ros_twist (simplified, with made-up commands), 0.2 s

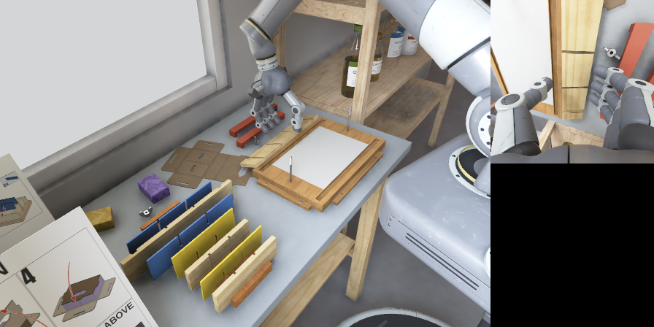R 635 -8 66, -26 -8 -96, 92 27 -27, 72, tips 0 -49 176, 30 47 178, 0 47 178, -30 47 178. Camera -114 569 675, 67 -39 -62, -55 -84 -6

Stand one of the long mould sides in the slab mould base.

twist: {linear: {x: 0.000, y: 0.001, z: -0.041}, angular: {x: 0.00, y: 0.02, z: -0.02}}
gripper: {position: 0.072}
thumb: {thumb_x: 0.000, thumb_y: 0.000, thumb_z: 0.000}
index: {index_x: 0.000, index_y: 0.000, index_z: 0.000}
middle: {middle_x: 0.000, middle_y: 0.000, middle_z: 0.000}
ring: {ring_x: 0.000, ring_y: 0.000, ring_z: 0.000}
